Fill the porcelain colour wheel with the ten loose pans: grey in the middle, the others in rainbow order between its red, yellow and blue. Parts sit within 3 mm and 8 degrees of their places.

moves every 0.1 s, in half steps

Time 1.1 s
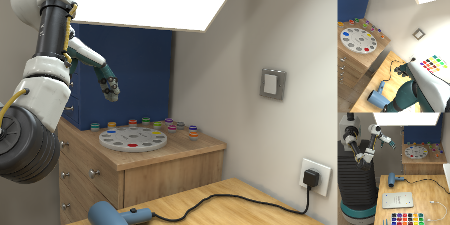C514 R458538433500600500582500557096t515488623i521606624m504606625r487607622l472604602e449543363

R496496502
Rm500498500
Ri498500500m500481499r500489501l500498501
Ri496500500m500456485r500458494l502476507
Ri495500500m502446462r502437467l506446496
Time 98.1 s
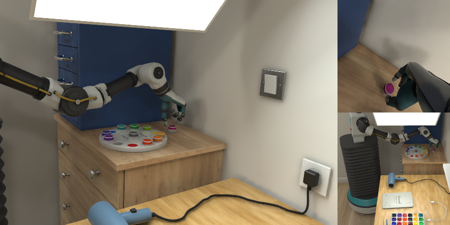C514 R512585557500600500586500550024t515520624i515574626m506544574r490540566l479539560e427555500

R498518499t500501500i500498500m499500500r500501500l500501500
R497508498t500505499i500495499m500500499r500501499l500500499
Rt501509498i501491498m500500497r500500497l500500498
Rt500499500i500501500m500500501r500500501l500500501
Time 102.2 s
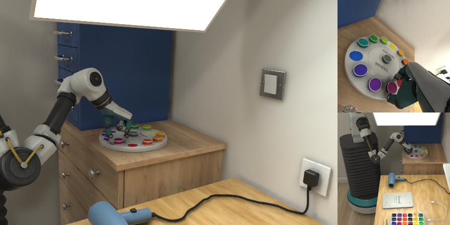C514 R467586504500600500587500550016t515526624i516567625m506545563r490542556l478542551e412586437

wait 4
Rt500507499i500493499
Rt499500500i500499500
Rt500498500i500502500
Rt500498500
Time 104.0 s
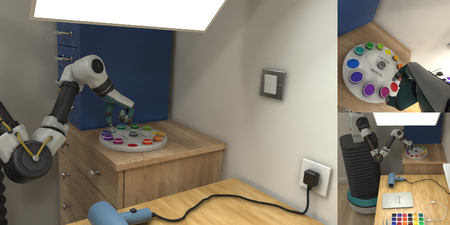C514 R468575506500600500587500550024t515520625i515574625m506543573r490540563l478540556e419583443

R522442518r500500502
R519456516m500500501r500500502l501500502
R510472511
R504486505r500500501
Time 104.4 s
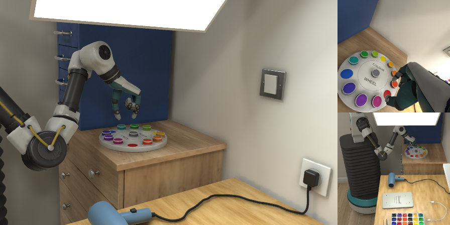C514 R472567509500600500587500550024t515520625i515574625m506543574r490541566l479540558e425579452

Rl500500501
R497496501l500499501
hold
hold
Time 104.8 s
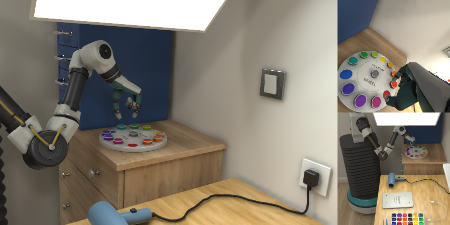C514 R473567509500600500587500550024t515520625i515574625m506543574r490541566l479539559e425579452

hold
hold
hold
hold
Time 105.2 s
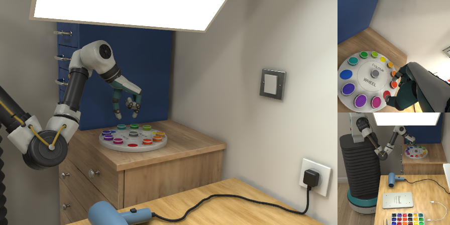C514 R473567509500600500587500550024t515520625i515574625m506543574r490540566l478539559e425579452

done
